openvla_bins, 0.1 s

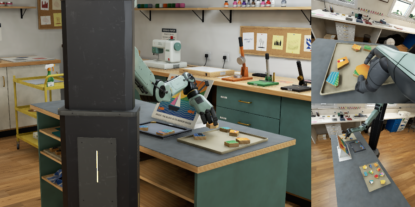R 282 105 2243, 37 89 27, 23 19 -95, 28, tips 22 24 129, 22 89 131, 8 53 78, -13 51 69. Base. Camera 599, 0 -98 -20

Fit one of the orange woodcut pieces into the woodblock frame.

118 124 134 128 111 124 29 128 128 128 128 128 128 128 128 128 128 128 128 128 128 128
